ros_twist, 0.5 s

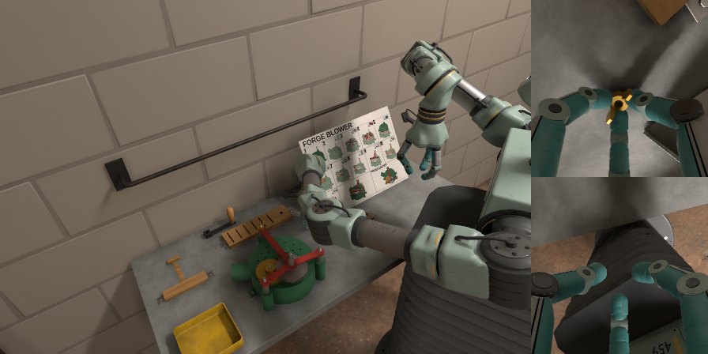R 264 -81 319, 0 0 -100, -93 -37 0, 29, tips 0 -23 146, 20 11 146, -20 11 146. L 569 -40 20, 0 0 -100, 78 -62 0, 13, tips 0 15 147, 14 -8 146, -10 -6 146. Base. Camera 128 724 876, 51 -62 -59, -81 -57 -10

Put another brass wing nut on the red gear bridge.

right_twist: {linear: {x: 0.000, y: 0.000, z: 0.000}, angular: {x: 0.00, y: 0.00, z: 0.00}}
right_gripper: {position: 0.029}
right_thumb: {thumb_x: 0.000, thumb_y: 0.000, thumb_z: 0.000}
right_index: {index_x: 0.000, index_y: 0.000, index_z: 0.000}
right_middle: {middle_x: 0.000, middle_y: 0.000, middle_z: 0.000}
left_twist: {linear: {x: -0.001, y: 0.000, z: 0.020}, angular: {x: 0.00, y: 0.00, z: 0.00}}
left_gripper: {position: 0.000}
left_thumb: {thumb_x: 0.000, thumb_y: 0.000, thumb_z: 0.000}
left_index: {index_x: 0.000, index_y: 0.000, index_z: 0.000}
left_middle: {middle_x: 0.000, middle_y: 0.000, middle_z: 0.000}
cmd_vel: {linear: {x: 0.000, y: 0.000}, angular: {z: 0.000}}
